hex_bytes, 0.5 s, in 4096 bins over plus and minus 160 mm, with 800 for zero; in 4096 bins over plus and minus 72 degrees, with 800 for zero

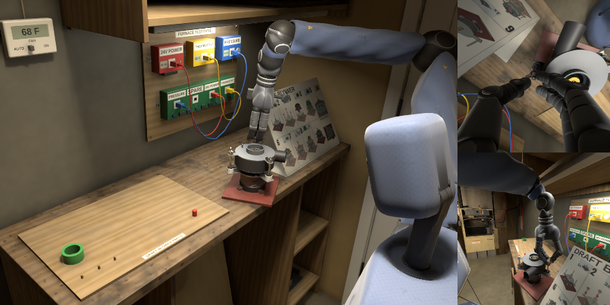R 104 487 1204, -13 99 10, -2 10 -99, 9, tips 0 -16 177, 15 15 178, -15 15 178. Base. Camera 654, 2 42 91, 100 -4 0

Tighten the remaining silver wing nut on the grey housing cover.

8067EE80080080D8CAF1C800800800800800800800800800800800800
